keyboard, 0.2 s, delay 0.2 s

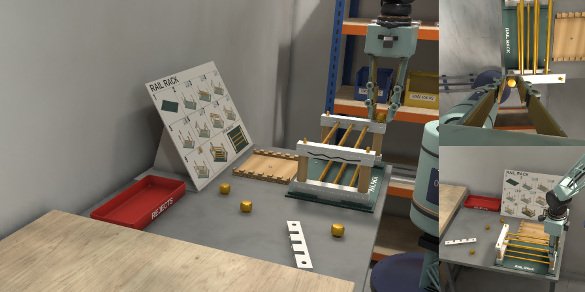R 470 345 1353, 0 100 0, -84 0 54, 36. Base. Camera 1316, 1 32 95, 100 -3 0

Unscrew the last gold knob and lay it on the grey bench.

> x21
